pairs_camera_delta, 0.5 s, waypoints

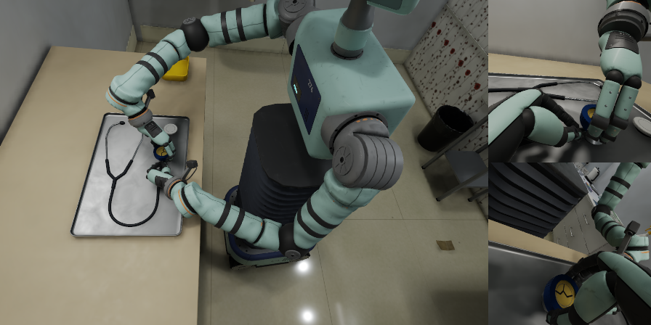R -246 -36 847, -14 54 83, 79 56 -23, 47, tips 12 9 104, 18 68 105, 4 69 105. L -248 7 844, -11 -42 90, 99 3 14, 0, tips 13 -35 105, 14 -47 106, 5 -38 52. Base. Camera 1561, 13 -53 -83

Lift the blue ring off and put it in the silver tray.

R: position x=+0 y=-2 z=-5 rotation rx=+5.2 ry=-19.2 rz=-30.9 grip=-16 thumb thumb_x=+2 thumb_y=+27 thumb_z=-5 index index_x=-1 index_y=-17 index_z=-2 middle middle_x=+0 middle_y=-10 middle_z=-2 | L: position x=+1 y=+1 z=-1 rotation rx=+0.0 ry=+0.0 rz=+0.1 thumb thumb_x=+7 thumb_y=-41 thumb_z=-29 index index_x=+11 index_y=+43 index_z=-32 middle middle_x=+0 middle_y=+1 middle_z=+1 | base forward=+0 left=+0 turn_left=+0.0
